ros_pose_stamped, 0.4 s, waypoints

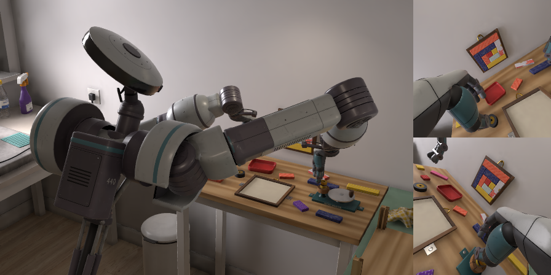R 815 -378 84, 1 0 -100, 93 36 1, 28, tips 25 37 152, 34 85 154, 9 85 155. L 794 -72 162, 0 0 -100, -100 0 0, 43, tips 22 -26 153, 34 -90 154, 9 -89 154. Base. Camera -930 -846 1015, 80 45 -40, 49 -87 1
right_pose: {position: {x: 0.8148, y: -0.3776, z: 0.0839}, orientation: {x: 0.564, y: 0.826, z: 0.001, w: 0.003}}
right_gripper: {position: 0.0278}
right_thumb: {thumb_x: 0.0255, thumb_y: 0.0369, thumb_z: 0.1521}
right_index: {index_x: 0.0337, index_y: 0.0848, index_z: 0.1543}
right_middle: {middle_x: 0.0090, middle_y: 0.0853, middle_z: 0.1545}
left_pose: {position: {x: 0.7945, y: -0.0717, z: 0.1621}, orientation: {x: 0.707, y: -0.707, z: 0.000, w: 0.000}}
left_gripper: {position: 0.0431}
left_thumb: {thumb_x: 0.0217, thumb_y: -0.0261, thumb_z: 0.1534}
left_index: {index_x: 0.0335, index_y: -0.0899, index_z: 0.1545}
left_middle: {middle_x: 0.0092, middle_y: -0.0894, middle_z: 0.1544}
base: {forward: 0.0000, left: 0.0000, turn_left: 0.000}

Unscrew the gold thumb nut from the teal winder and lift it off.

right_pose: {position: {x: 0.8102, y: -0.4043, z: 0.0829}, orientation: {x: 0.602, y: 0.799, z: 0.004, w: 0.003}}
right_gripper: {position: 0.0347}
right_thumb: {thumb_x: 0.0203, thumb_y: 0.0293, thumb_z: 0.1534}
right_index: {index_x: 0.0337, index_y: 0.0849, index_z: 0.1545}
right_middle: {middle_x: 0.0090, middle_y: 0.0863, middle_z: 0.1543}
left_pose: {position: {x: 0.7946, y: -0.0729, z: 0.1619}, orientation: {x: 0.707, y: -0.707, z: 0.000, w: 0.000}}
left_gripper: {position: 0.0435}
left_thumb: {thumb_x: 0.0218, thumb_y: -0.0257, thumb_z: 0.1535}
left_index: {index_x: 0.0340, index_y: -0.0899, index_z: 0.1546}
left_middle: {middle_x: 0.0091, middle_y: -0.0891, middle_z: 0.1540}
base: {forward: -0.0001, left: -0.0002, turn_left: 0.000}
